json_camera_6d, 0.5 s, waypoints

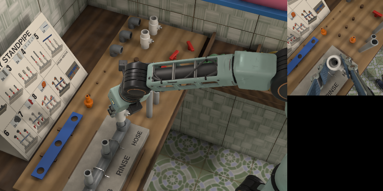R -73 41 1214, -21 29 93, 86 -40 32, 39. Base. Camera 1156, 0 -63 -78
{"arm": {"position": [-0.073, 0.041, 1.214], "rotation": [-0.468, -0.868, 0.163, 0.859, -0.404, 0.315], "gripper": 0.039}, "base": [0.000, 0.000, 0.000]}

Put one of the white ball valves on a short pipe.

{"arm": {"position": [-0.072, 0.042, 1.215], "rotation": [-0.467, -0.869, 0.162, 0.859, -0.403, 0.315], "gripper": 0.056}, "base": [0.000, 0.000, 0.000]}
